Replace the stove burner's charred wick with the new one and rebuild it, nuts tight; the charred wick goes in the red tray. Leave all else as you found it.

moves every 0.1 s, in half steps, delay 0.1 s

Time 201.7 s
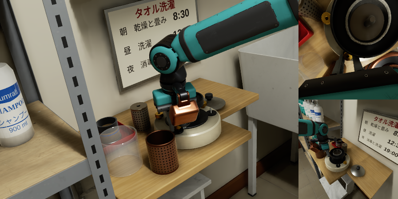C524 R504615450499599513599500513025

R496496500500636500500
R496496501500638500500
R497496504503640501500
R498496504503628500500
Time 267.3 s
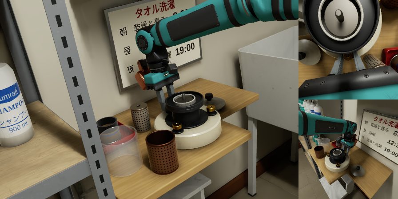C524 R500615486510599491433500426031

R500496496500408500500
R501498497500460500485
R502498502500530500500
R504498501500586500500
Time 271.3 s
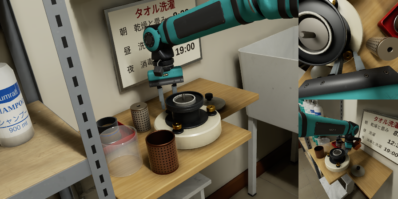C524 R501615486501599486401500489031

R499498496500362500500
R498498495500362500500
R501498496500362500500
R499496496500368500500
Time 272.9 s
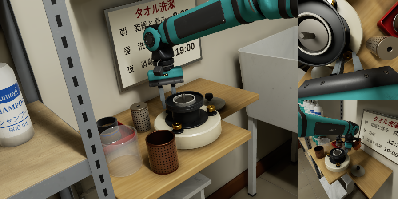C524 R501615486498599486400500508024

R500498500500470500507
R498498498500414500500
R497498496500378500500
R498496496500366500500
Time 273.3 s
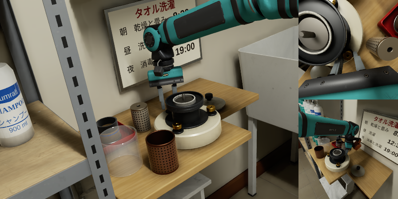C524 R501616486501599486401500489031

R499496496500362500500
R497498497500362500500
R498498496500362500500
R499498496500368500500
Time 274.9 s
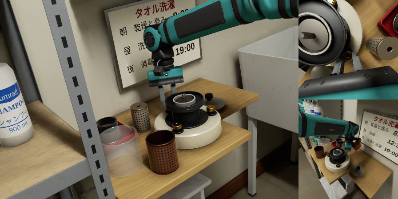C524 R501615486500599486400500499024

R502498500500470500507
R498498498502414500500
R498498498502378500500
R496496496500364500500
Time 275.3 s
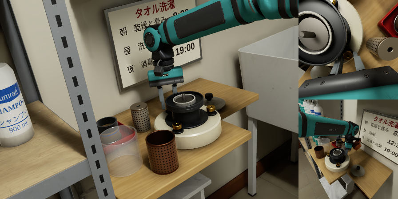C524 R501616486501599486401500489031

R499498496500362500500
R498498495500362500500
R499498494500362500500
R499496496500368500500
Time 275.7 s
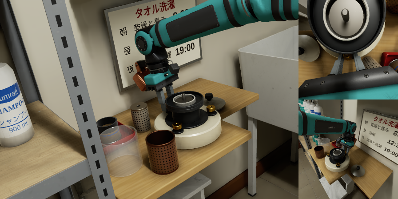C524 R500616486511599492441500420031

R500498496500408500500
R501498497500460500485
R502498502500530500500
R503498504500586500500
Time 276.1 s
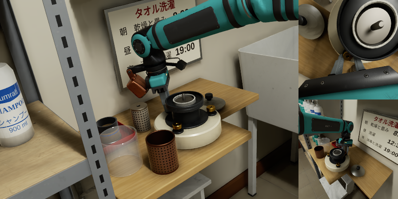C524 R500616485514599498486500401030

R505496503500622500500
R504496505500636500500
R505496504500640500491
R506496503500640500500
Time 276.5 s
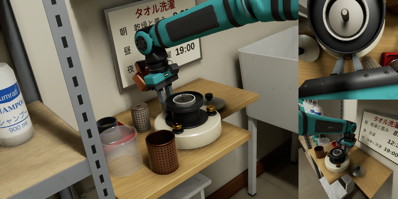C524 R500616486509599489425500433024

R507496500500640500500
R506496501501632498500
R506496499500594498500
R504496498500542500510
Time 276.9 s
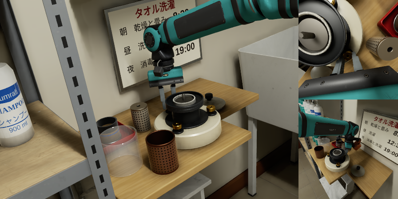C524 R501616486499599486400500508023

R502496500500472500508
R498496498500414498500
R496498499500378498500
R496498498500364500500
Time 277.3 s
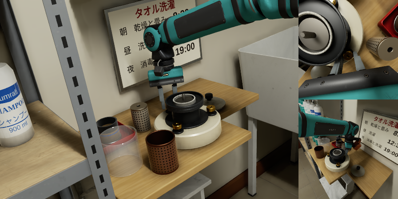C524 R501615486501599486401500489031

R499498496500362500500
R498498495500362500500
R499498494500362500500
R499498496500370500500
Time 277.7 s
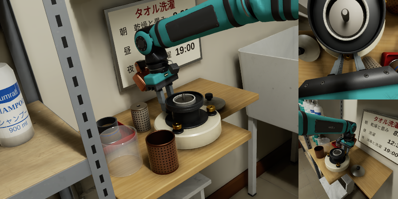C524 R500616486511599492441500419031

R500496496500408500500
R501498497500452500500
R502498500
hold
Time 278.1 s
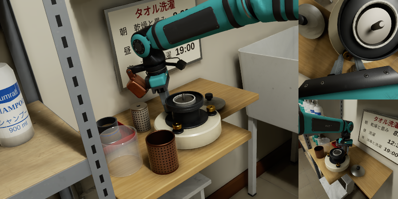C524 R500616485514599498487500401031

hold
hold
R502498500500546500485
R502498502500592500500
R505498503500626500500
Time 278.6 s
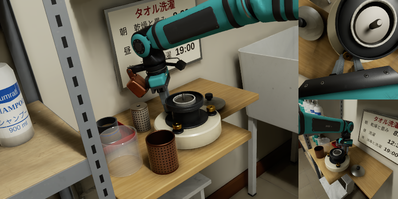C524 R500615485514599497475500403024

R506498504500636500500
R507498503500638500500
R506498503500640500492
R506498502500640500500
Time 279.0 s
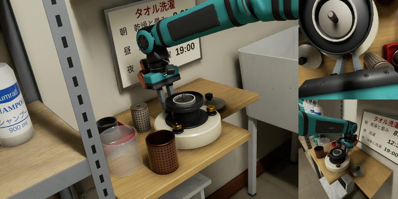C524 R501616486507599488413500451023

R506498501500632500500
R504498499500592500500
R504498500500542500510
R500498500500470500508
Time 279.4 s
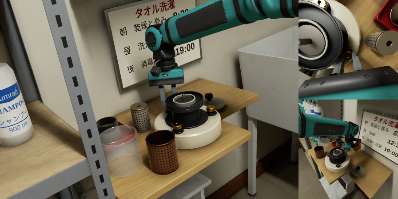C524 R501616486497599486401500517023

R498498500500414500500
R496496499502378500500
R498496496502366500500
R499498496500362500500
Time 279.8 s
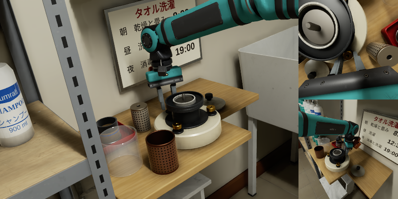C524 R501616486503599486402500479031

R498498495500362500500
R498498496500362500500
R500496494500368500500
R500496496500406500500
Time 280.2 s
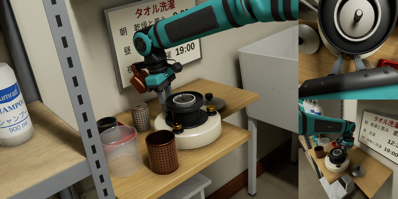C524 R500616486512599494458500409031

R501498497500458500485
R502498502500530500500
R504498501500588500500
R505498503500624500500
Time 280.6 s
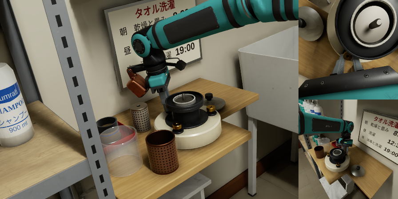C524 R500616485513599497475500403023

R506498504500636500500
R507498503500640500492
R507498502500640500500
R507498500500640500500
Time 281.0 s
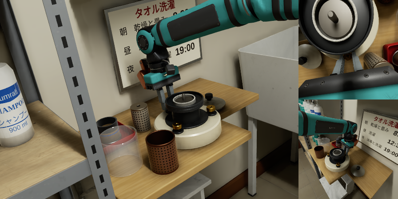C524 R501616486507599488413500450023

R506498501500632500500
R504498499500594500500
R504498500500542500510
R502498500500472500508
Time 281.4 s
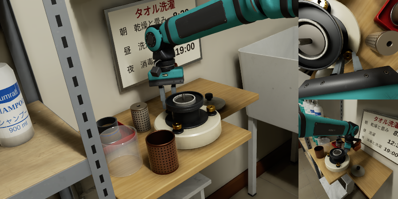C524 R501616486498599487401500516023

R500498500500414500500
R496498499500380500500
R496496496500366500500
R497498495500362500500
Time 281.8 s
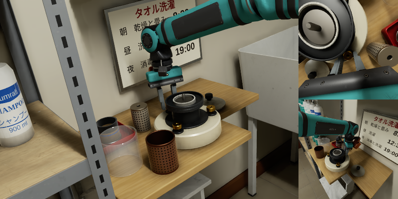C524 R501616486504599487405500469031

R498498495500362500500
R498498496500362500500
R499496496500370500500
R500496496500408500500
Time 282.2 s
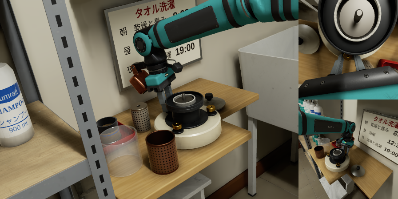C524 R500616486512599494458500409031

R501498497500458500485
R502498502500530500500
R504498501500586500500
R505498503500622500500
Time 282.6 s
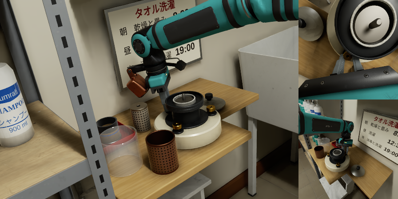C524 R500616485513599497474500403023

R506498504500636500500
R506498503500640500492
R507498502500640500500
R507498500500640500500
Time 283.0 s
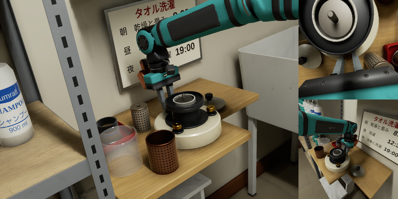C524 R501616486507599488413500450023

R506498501500632500500
R504498499500594500500
R504498500500544500510
R502498500500472500508
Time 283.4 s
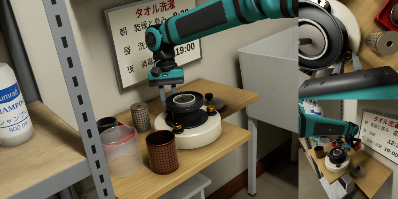C524 R501616486498599487401500516023

R500498500500414500500
R496498499500378500500
R496496496500366500500
R497498495500362500500
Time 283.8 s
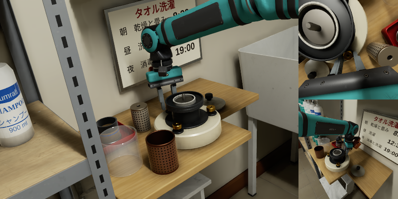C524 R501616486504599487405500469031

R498498495500362500500
R498498496500362500500
R499496496500370500500
R500496496500408500500
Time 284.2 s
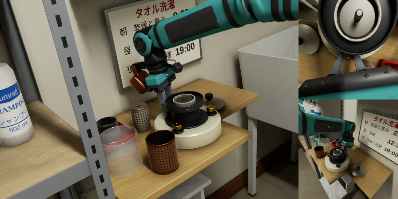C524 R500616486512599494458500409031

R501498497500452500500
hold
hold
hold
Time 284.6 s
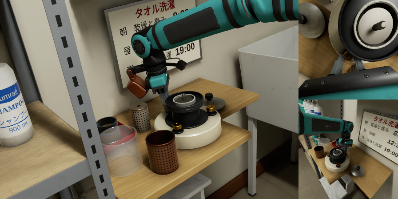C524 R500616485514599498488500401031

R502496500500500500500
hold
R502496500500524500485
R502498500500568500500
R505498503500610500500
R505498503500630500500
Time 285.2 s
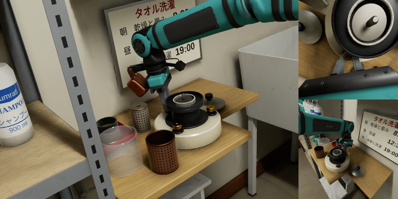C524 R500616485513599495466500406023

R506498504500638500492
R507498502500638500500
R507498501500640500500
R506498501500638500500
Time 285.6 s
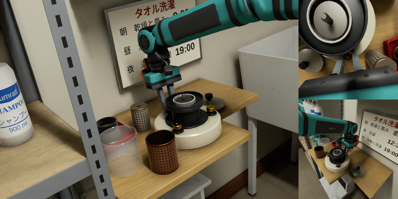C524 R501616486505599487408500460023

R506498500500614500500
R504498500500570500500
R502498500500508500510
R500498500500448500508
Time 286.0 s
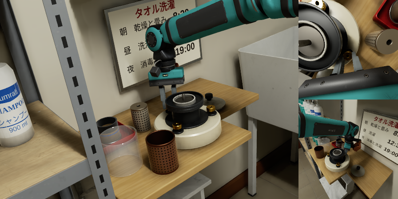C524 R501616486497599487402500518023

R500498498500404500500
R500496494500384500500
R501496492500376500500
R502496492500376500500
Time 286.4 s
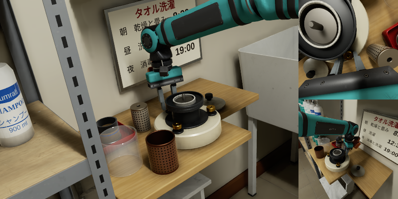C524 R501616486503599487403500474031

R503496495500376500500
R505496496500376500500
R503498497500398500500
R502498499500438500500
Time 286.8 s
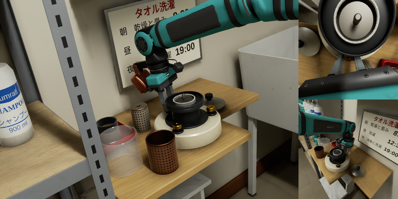C524 R501615485512599494454500411031

R502498499500474500482
hold
hold
hold
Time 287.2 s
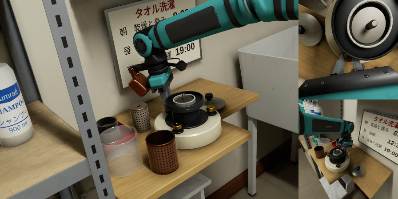C524 R501616485513599496472500404024

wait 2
R502496499500532500500
R502496499500562500500
R502496499500586500500
R502496499500590500500
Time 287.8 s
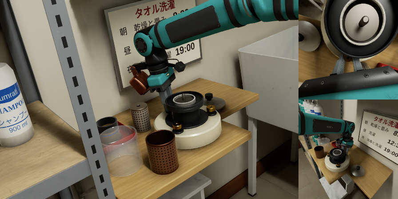C524 R501616485512599493452500412024

R502496499500586500500
R502496499500578500500
R501498499501568499500
R502498501501558498500
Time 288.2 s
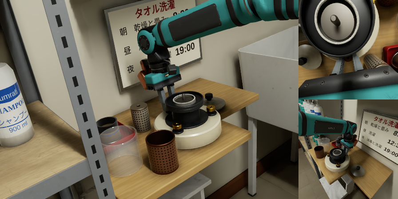C524 R501616485507599488417500444025

R502498501500538500500
R502498501500520500500
hold
hold
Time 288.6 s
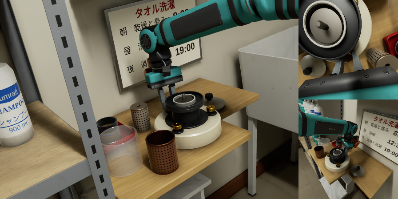C524 R501616485505599487407500463024

hold
R503498499500500500510
hold
hold
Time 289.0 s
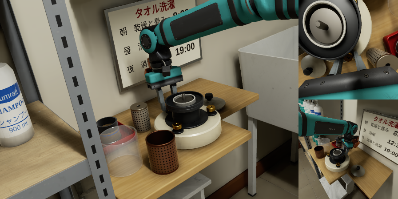C524 R501616485505599487407500463034

hold
R501494498
R501478498
R501456498
R501426498
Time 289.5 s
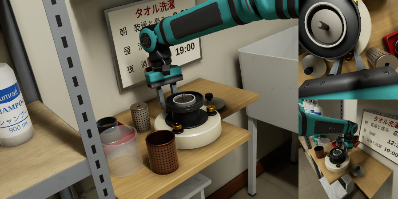C524 R501614485505599487407500463034

R498406499502500501500
R487414499506496502500
R468438500511490504500
R437478501520480508500
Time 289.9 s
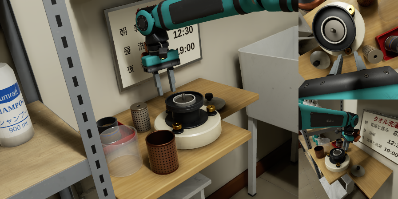C524 R500600485504599489407500462034

R409506501527474513540
R393524497532470517540
R395528498531470518540
R420530498523476516500
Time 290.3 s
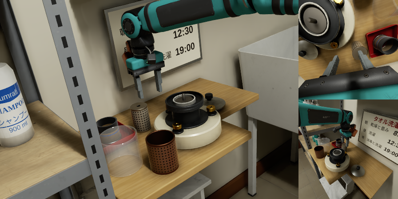C524 R487600485499600502413500451059

R449530499514484511500
R476522500
hold
hold
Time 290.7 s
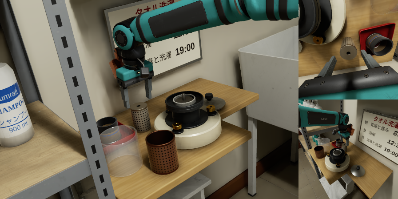C524 R476606485491599512419500441078

hold
R503510500
R503522500
R503536500
R503540500502500501500
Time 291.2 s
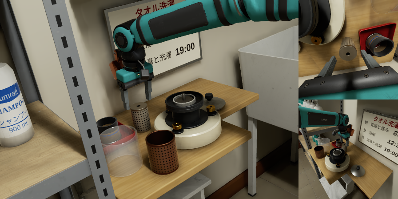C524 R475607485491599512419500441078

R503536500
R503526500
R501514498
R501506498
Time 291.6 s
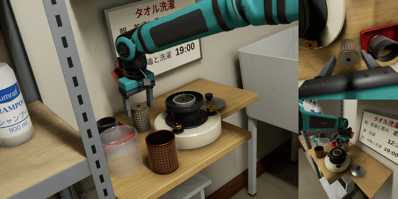C524 R475614485491599513419500441078

hold
R503498500500500500468
hold
hold
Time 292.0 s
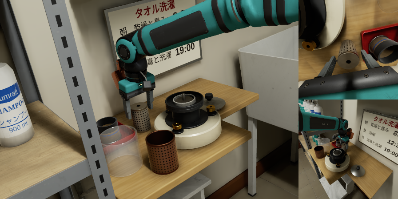C524 R475616485491599513419500441078

hold
hold
hold
R501480498
R502460497
